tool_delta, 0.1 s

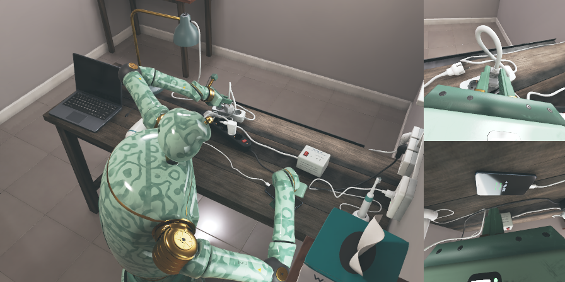R 287 1123 896, 30 82 49, -86 1 51, 0. L 57 1107 1420, 69 58 44, 53 1 -85, 20. Base. Camera 2029, -1 70 72, 100 2 0

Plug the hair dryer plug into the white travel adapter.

R500500500 L496500504500500500481 B500500500
